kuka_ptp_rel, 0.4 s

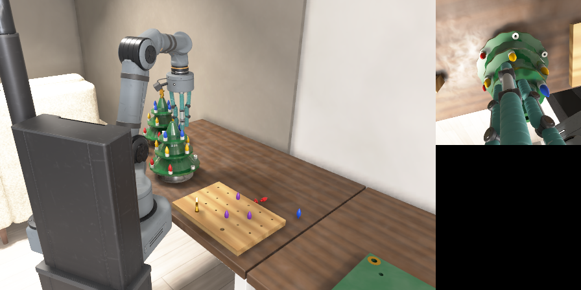R joints -32 36 11 89 -29 96 -34, 516 62 194, 0 0 -100, 3 -100 0, 29. Torso joints 662. Base. Camera -592 -502 664, 85 32 -41, 36 -93 1

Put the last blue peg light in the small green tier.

PTP_REL {A1 5.33, A2 1.36, A3 -3.03, A4 -6.03, A5 -5.70, A6 12.34, A7 -12.44}
